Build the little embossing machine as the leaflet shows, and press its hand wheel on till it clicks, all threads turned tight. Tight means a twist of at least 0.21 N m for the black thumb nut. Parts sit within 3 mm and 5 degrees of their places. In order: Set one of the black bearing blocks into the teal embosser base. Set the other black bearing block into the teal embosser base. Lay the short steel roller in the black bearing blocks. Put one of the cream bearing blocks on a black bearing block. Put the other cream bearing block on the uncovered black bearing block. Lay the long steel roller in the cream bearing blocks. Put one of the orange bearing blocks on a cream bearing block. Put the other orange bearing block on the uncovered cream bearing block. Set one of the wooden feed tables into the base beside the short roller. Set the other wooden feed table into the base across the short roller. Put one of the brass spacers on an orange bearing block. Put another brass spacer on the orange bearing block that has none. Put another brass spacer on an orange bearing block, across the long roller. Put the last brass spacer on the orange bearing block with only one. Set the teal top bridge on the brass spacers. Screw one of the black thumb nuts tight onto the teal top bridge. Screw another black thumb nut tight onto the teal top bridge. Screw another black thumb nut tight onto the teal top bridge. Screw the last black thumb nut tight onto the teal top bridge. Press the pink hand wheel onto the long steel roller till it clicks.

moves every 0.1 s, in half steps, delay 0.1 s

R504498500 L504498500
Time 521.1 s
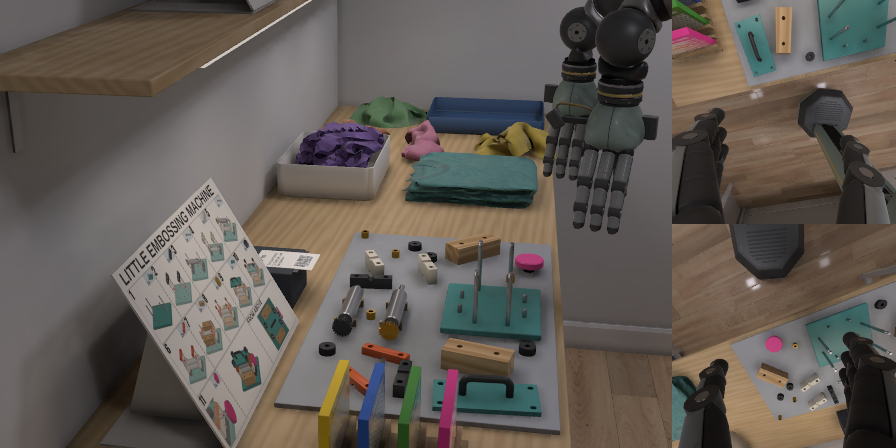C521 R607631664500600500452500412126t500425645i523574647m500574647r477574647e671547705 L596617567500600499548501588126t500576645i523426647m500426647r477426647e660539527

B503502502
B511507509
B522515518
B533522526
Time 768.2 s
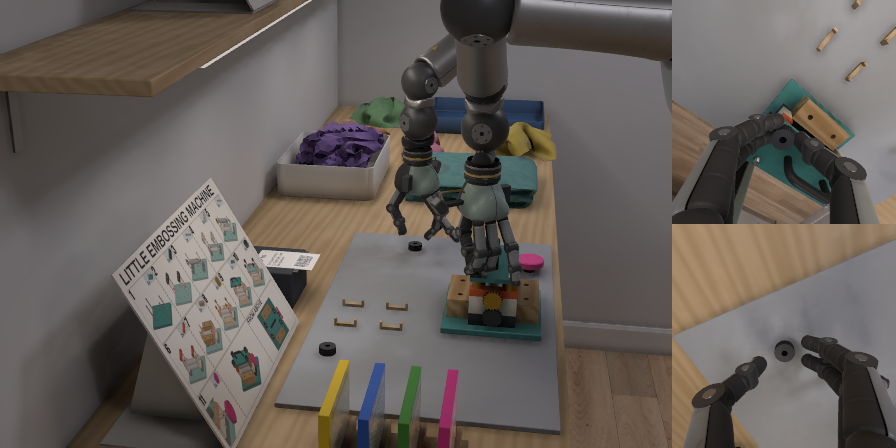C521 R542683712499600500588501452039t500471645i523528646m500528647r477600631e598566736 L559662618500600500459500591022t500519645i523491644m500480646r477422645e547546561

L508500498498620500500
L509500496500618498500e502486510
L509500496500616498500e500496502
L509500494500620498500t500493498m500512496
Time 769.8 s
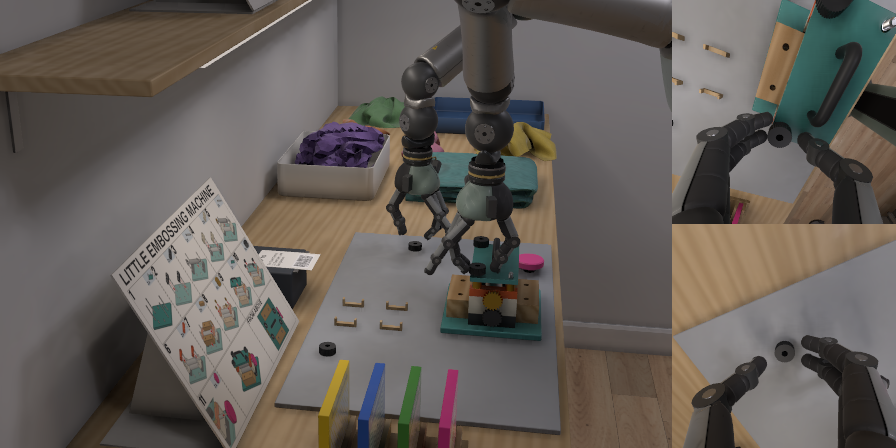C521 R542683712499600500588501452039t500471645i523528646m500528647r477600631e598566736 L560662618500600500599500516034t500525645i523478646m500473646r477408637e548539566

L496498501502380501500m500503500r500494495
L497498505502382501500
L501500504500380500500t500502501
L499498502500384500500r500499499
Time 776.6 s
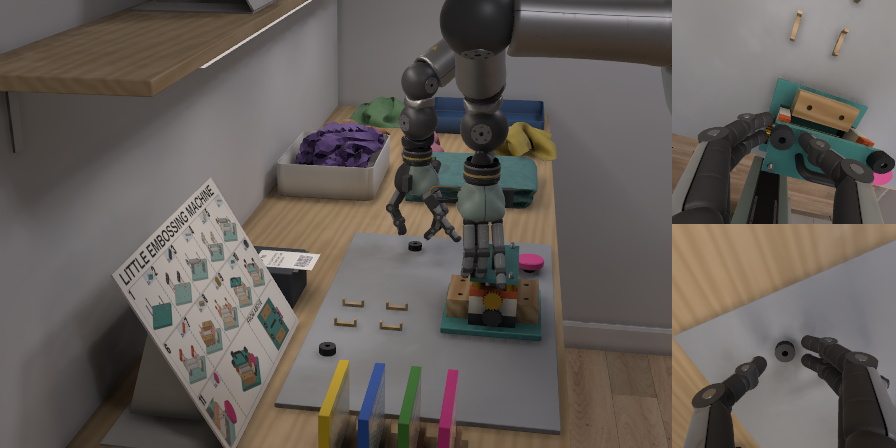C521 R542683712499600500588501452039t500471645i523528646m500528647r477600631e598566736 L558662618500600500486500599035t500526644i523478646m500474646r477407637e546552558

L501500496502384500500t500496500i500504500m500504500r500492493
L501500498500382500500m500505500
L503500495500380500500t500496500i500504500
L501500496500400502500t500496500i500504500m500504500
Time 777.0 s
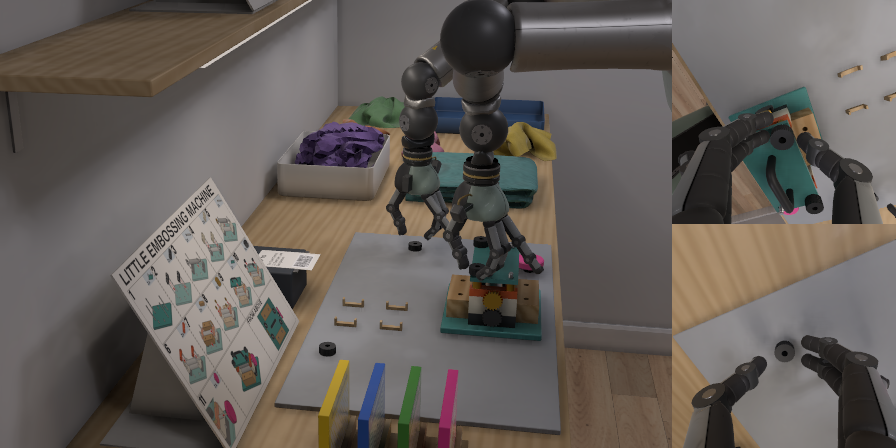C521 R542683712499600500588501452039t500471645i523528646m500528647r477600631e598566736 L558662618501600500420500560031t500524644i523479646m500476646r477400631e546558555

L501500498500480502500t500496500m500499500e500502500
L502498501500570500500t500496500
L502498501500612500500t500499499m500503499
L502500501500620500500t500495498i500504498m500508498r500501500e499472515
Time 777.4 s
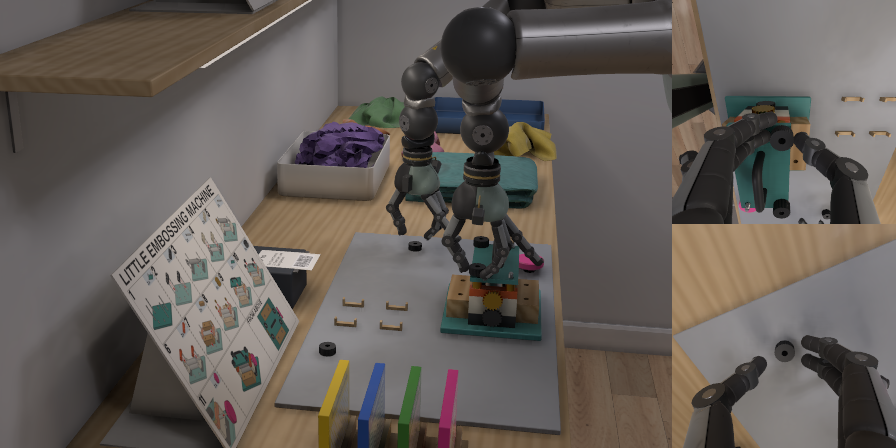C521 R542683712499600500588501452039t500471645i523528646m500528647r477600631e598566736 L558662618500600500407500536026t500520645i523483646m500477647r477400632e546559554

L504500501498618500500t500491496i500507497m500511497r500504503
L504498499498618500500t500491497r500506505
L504498499500620500500t500491497i500505499m500510497r500505504
L504498499500620500500r500503502
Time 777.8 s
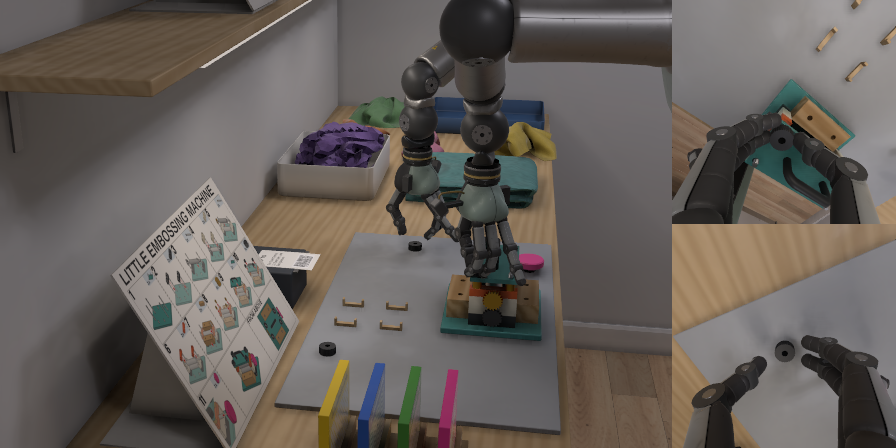C521 R542683712499600500588501452039t500471645i523528646m500528647r477600631e598566736 L558662618500600500469500595023t500519644i523489644m500478646r477406637e546553558

L504498499498618500500m500511497r500503502
L503498497498616500500t500491497i500501500e503470520
L503498497500616498500m500512497r500503502
L503498497500618498500t500493498m500509498r500502501
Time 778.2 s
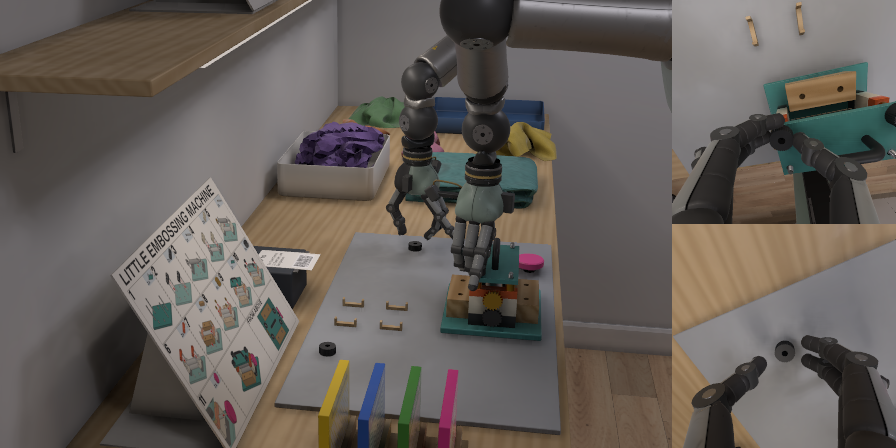C521 R542683712499600500588501452039t500471645i523528646m500528647r477600631e598566736 L559662619500600499546501589022t500518644i523491644m500478646r477410639e547548561

L503498495500618500500t500498499m500503499r500501500
L503498495500602500500t500501500i500499500m500500499r500498499
L501498498500518500500m500499500
L502498500502430500500t500501500i500498500e498512492
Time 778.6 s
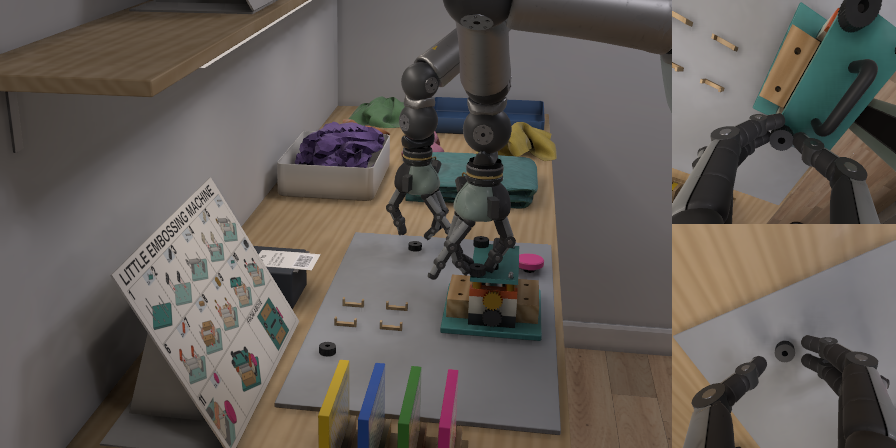C521 R542683712499600500588501452039t500471645i523528646m500528647r477600631e598566736 L559662618500600500599500514024t500519644i523492644m500477647r477411640e548542564

L500498500502392500500t500501500i500498500m500499500
L500498498500382500500t500503500i500496501m500497500
L500498500500380502500t500505500m500496500
L498500500500382502500i500497500m500498500
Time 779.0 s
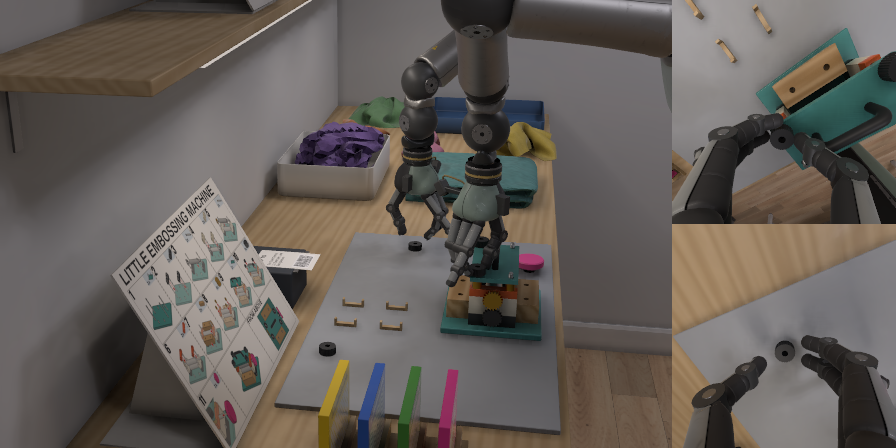C521 R542683712499600500588501452039t500471645i523528646m500528647r477600631e598566736 L559662618501600500569500573027t500520644i523489644m500476647r477410639e547546561

L498500499502384500500i500497500m500501500r500499499
L500498498502380500500i500492501r500495496e499522488
L501498496500380500500t500501501i500491502m500502500
L501498496500384502500i500498502m500502500r500487490
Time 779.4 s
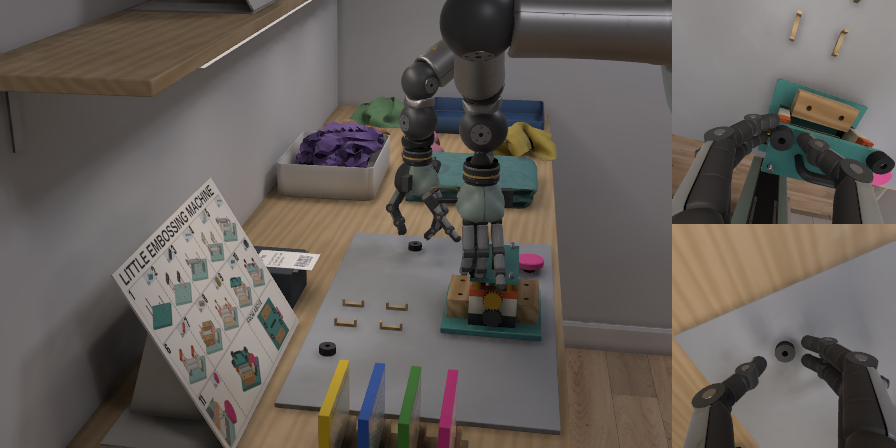C521 R542683712499600500588501452039t500471645i523528646m500528647r477600631e598566736 L558662618501600500486500599032t500524644i523485644m500474647r477410640e546552558

L501500496500382502500t500497501m500505500
L501500496502380500500m500505500
L501500496502382500500t500495500i500503500m500505500e501524487
L501500498500388500500t500495500m500501500
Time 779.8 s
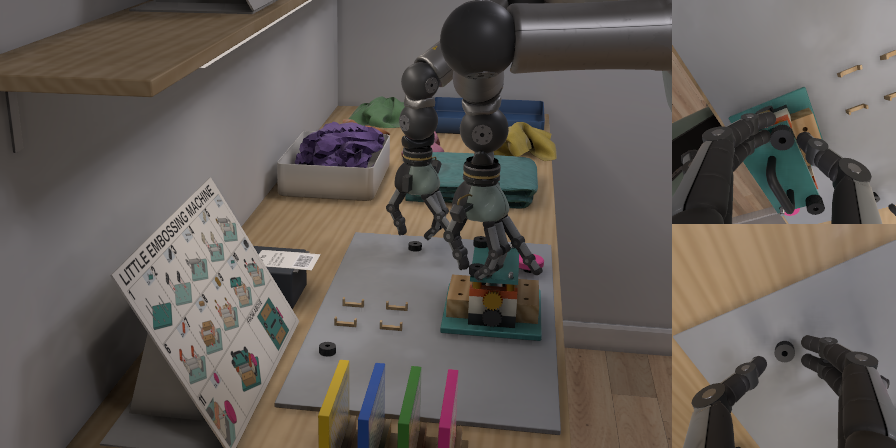C521 R542683712499600500588501452039t500471645i523528646m500528647r477600631e598566736 L558662618500600500414500552028t500523645i523482646m500477647r477400632e546558554

L504498499500434500500t500499500i500501500m500503499
L502498500500476500500t500496498i500503499m500506498r500500499
Lt500492497i500506498m500510497r500503503
Lt500491497r500506505
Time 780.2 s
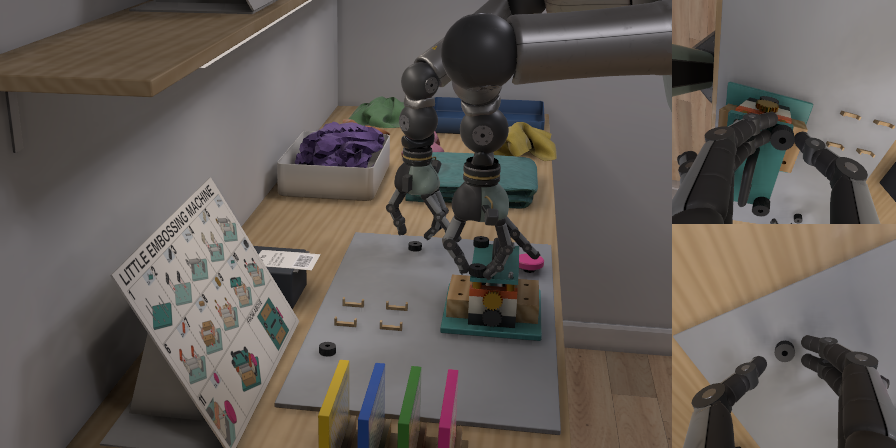C521 R542683712499600500588501452039t500471645i523528646m500528647r477600631e598566736 L558662617500600500400500501025t500521645i523484646m500478647r477399631e547561553

L501498498500508500500t500497499i500501500m500506498r500507505
L502498500500550500500t500498499
L502498501500594500500r500504503e497478515
L502498501500614500500t500497499i500499500r500506504
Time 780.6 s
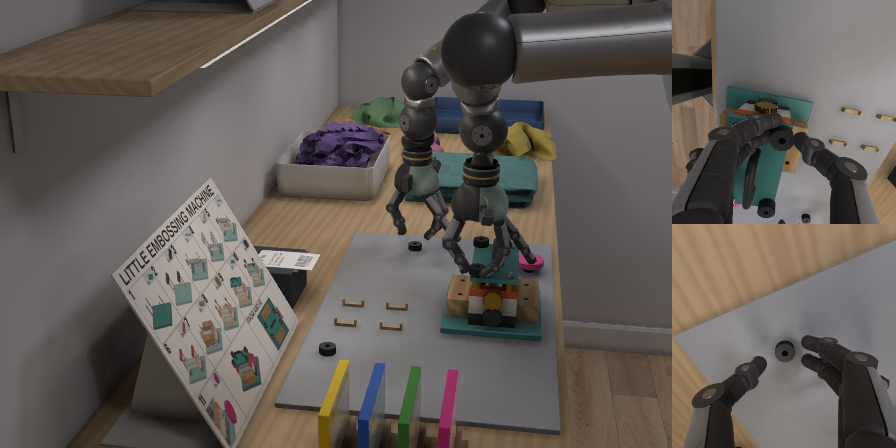C521 R542683712499600500588501452039t500471645i523528646m500528647r477600631e598566736 L558662617501600500401501517024t500520644i523488645m500478647r477407637e547560553

L502498501500618502500t500495498i500500499m500507498r500506504
L504498501500618500500t500494498i500502499m500508498r500504503
L504498501500618500500t500493498m500509498r500503502e500472516
L504498501500618500500t500492497i500503499m500510497
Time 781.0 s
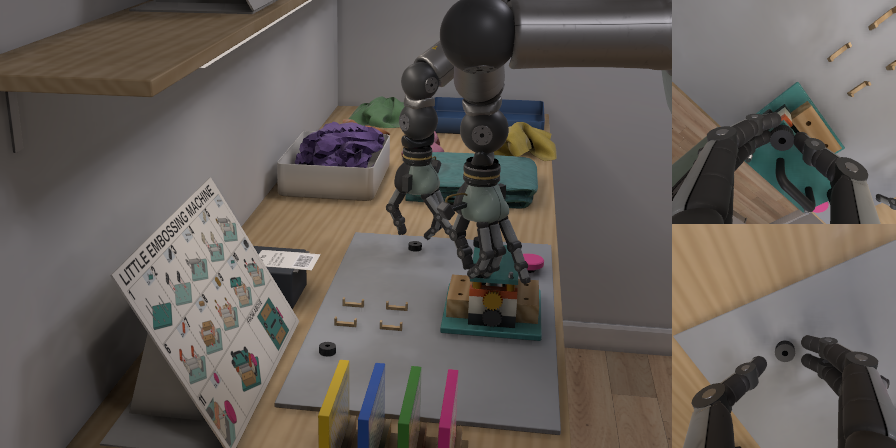C521 R542683712499600500588501452039t500471645i523528646m500528647r477600631e598566736 L558662618500600500450500586024t500520644i523488645m500478647r477413641e546555556

L504498499498618500500t500491497i500503499m500511497r500499499
L506498499498618500500r500499499
L505498497500616500500t500491497i500503499m500513496r500501500
L505498497500618500500r500503501
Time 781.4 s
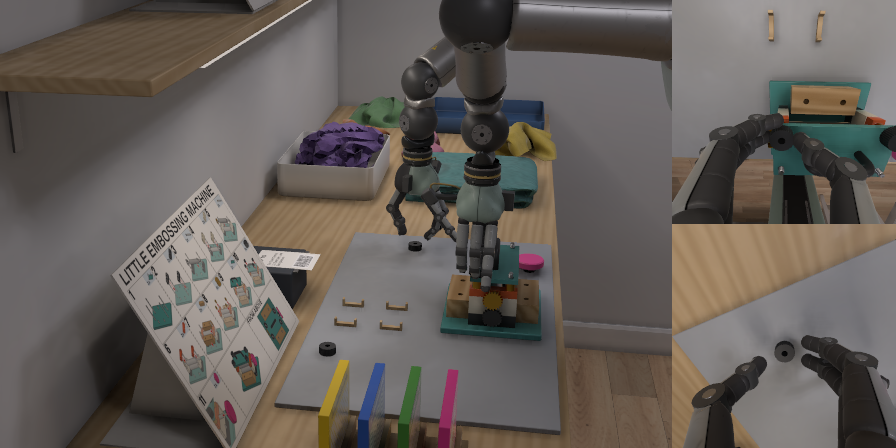C521 R542683712500600500588501452039t500471645i523528646m500528647r477600631e597566736 L558662619500600499525501597023t500519644i523490644m500478647r477414641e547549560

L505498495500618500500t500493498i500501500m500510497e506470517
L505498495500620498500t500498499i500499500m500503499r500499500
L505498495498602500500t500501500m500499500r500497499
L501498498500520500500i500498500
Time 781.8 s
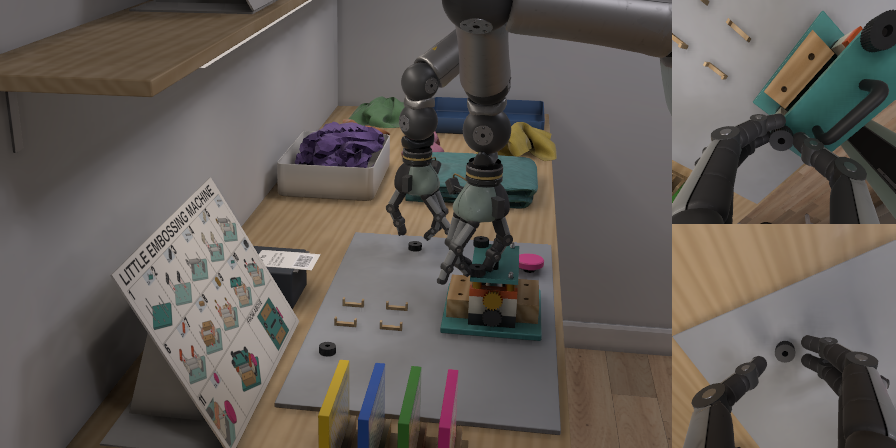C521 R542683712499600500588501452039t500471645i523528646m500528647r477600631e598567736 L559662618500600500595500531024t500518644i523492643m500477647r477415642e548543563

L500498498502430500500t500501500i500498501
L498498499502388500500t500502500i500497501m500500499
L500498500500382500500t500504500i500496501m500498500e495526489
L498498500500380502500t500506500i500495500m500496500
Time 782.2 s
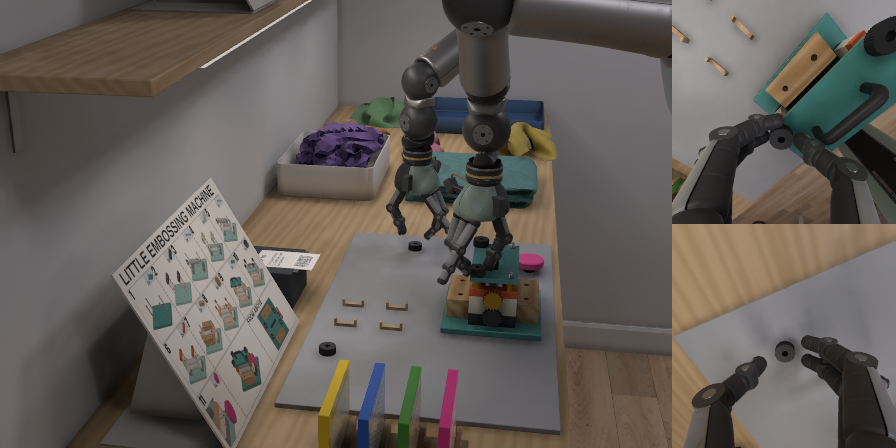C521 R542683712499600500588501452039t500471645i523528646m500528647r477600631e598567736 L559662618500600500583500555026t500520644i523490644m500476647r477413641e547545562

L498500500500380502500m500498500
L500500500500380500500t500503500i500493501m500501500r500494496
L500498498502382500500i500492502r500492494e500520490
L499498496502384501500t500501501i500492502r500492494
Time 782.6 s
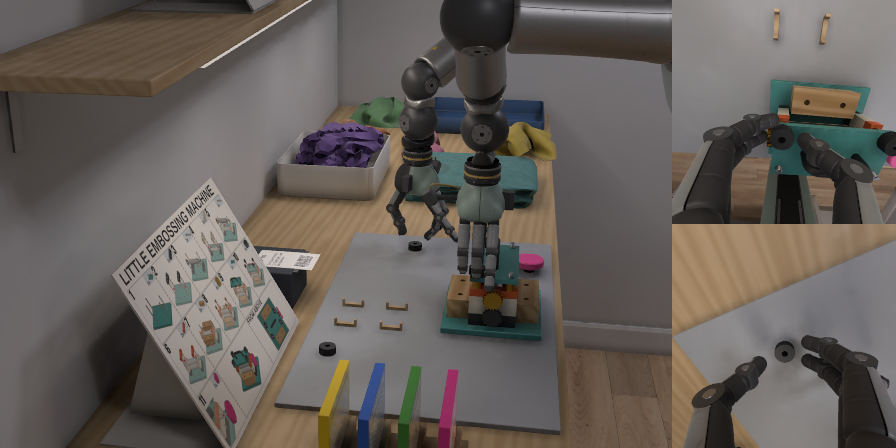C521 R542683712499600500588501452039t500471645i523528646m500528647r477600631e598566736 L558662618501600499508500600033t500525644i523485644m500474647r477412641e546552558

L501498496500384502500t500500501i500499502m500502500r500488491
L501498496500380500500t500496501i500503501m500505500
L501498496502382500500m500506500
L503500495502380500500t500495500i500504500m500506500
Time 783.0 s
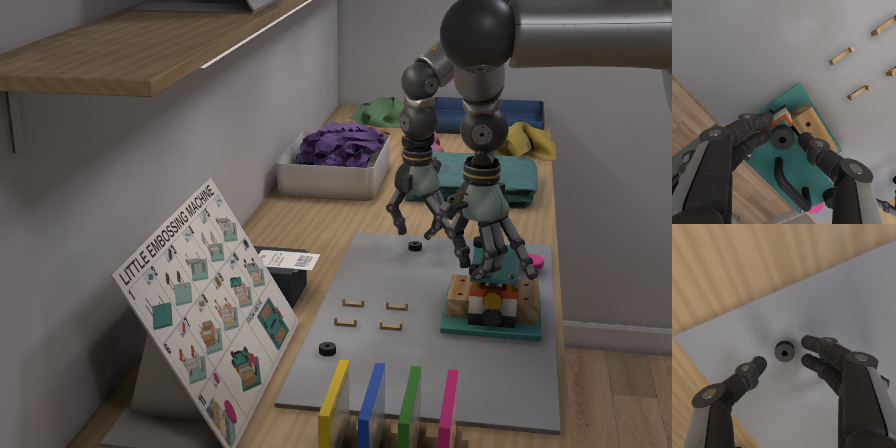C521 R542683712499600500588501452039t500471645i523528646m500528647r477600631e598566736 L558662618500600500428500569031t500525645i523480647m500476647r477400631e546556555

L503500497500396500500t500494500m500500499e501518494
L502500500500480500500t500497499i500503499m500503499
L500500502500570500500t500493497i500505498m500507497r500505504
L502500501498612500500t500490496i500508497m500512497r500506505
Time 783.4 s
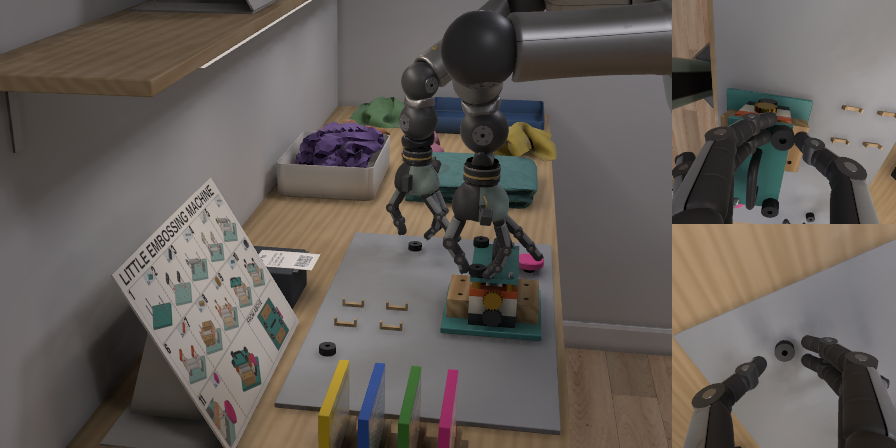C521 R542683712499600500588501452039t500471645i523528646m500528647r477600631e598566736 L558662617500600500401500512025t500521645i523483647m500478647r477398629e547560553

L502498501498618500500r500506505e498472519
L504498501500618500500t500490497i500505499m500512497r500506505
L504498501500618500500i500503499m500513496r500506505
L506498501500618500500r500507505
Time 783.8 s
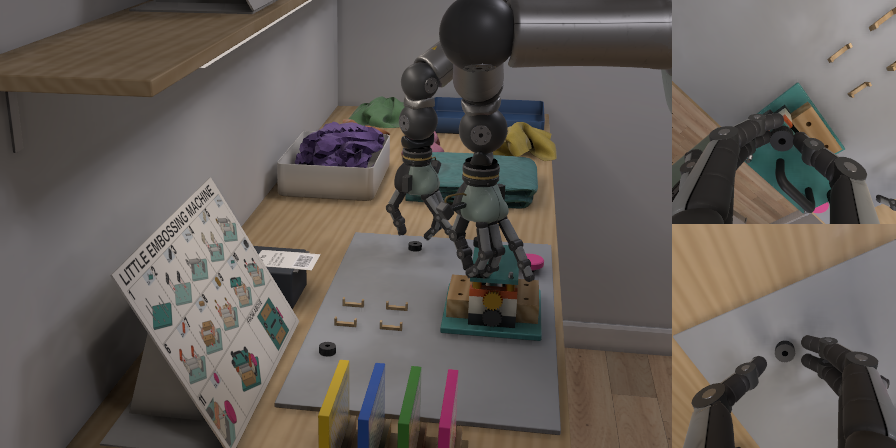C521 R542683712499600500588501452039t500471645i523528646m500528647r477600631e598566736 L558663618500600500450501586023t500519644i523491644m500478647r477404635e546555556

L506498501500618500500m500514496r500507504e502476516
L506498499500620500500i500501500r500506504
L506498499500618500500r500506504
L507498496500618500500r500507504e505472519
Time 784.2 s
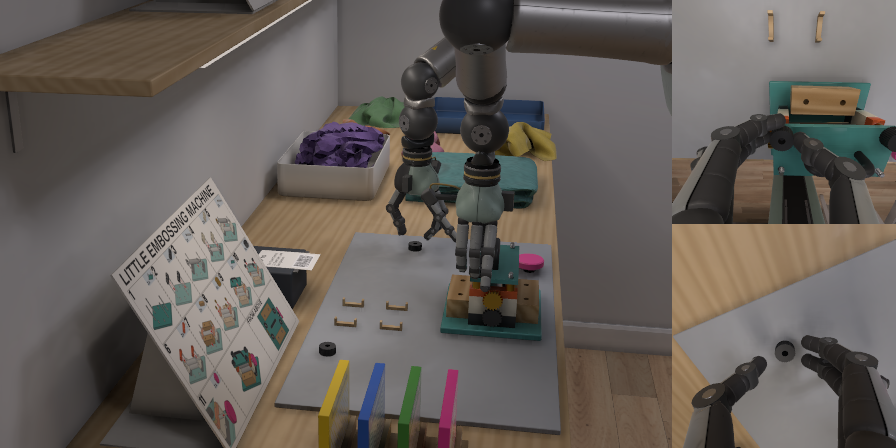C521 R542683712499600500588501452039t500471645i523528646m500528647r477600631e598567736 L558662619500600500536500593022t500518644i523492643m500478647r477412640e547549560

L507498494498620500500t500494498m500510497r500503502e503468522
L505498495498618500500t500498499m500504499r500498499e504472518
L505498495500602498500t500501500i500499500m500500499r500495497
L503496495500518498500m500499500
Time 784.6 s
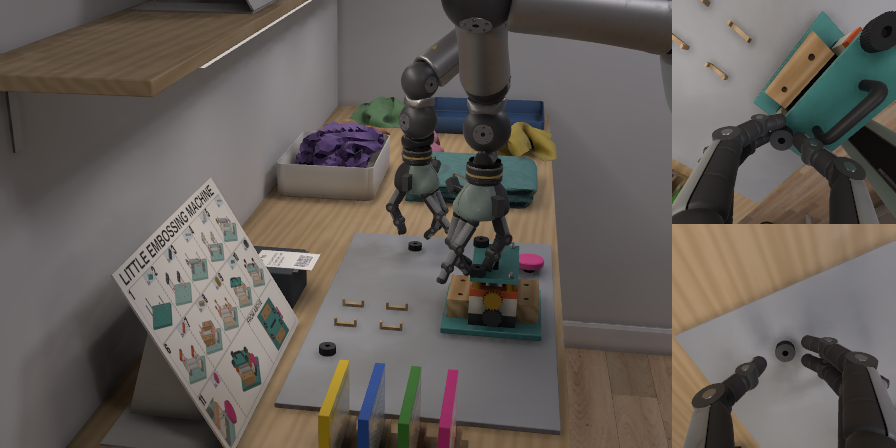C521 R542683712499600500588501452039t500471645i523528646m500528647r477600631e598566736 L559663619499600500595501530023t500519645i523493644m500478647r477416643e547543564

L500498498500430500500t500501500i500498500
L500500498502390501500t500502500i500498500m500501500
L500498500502382501500t500504500i500496500m500498500
L498498500502380500500t500507500i500490501m500496499r500495497e497524488
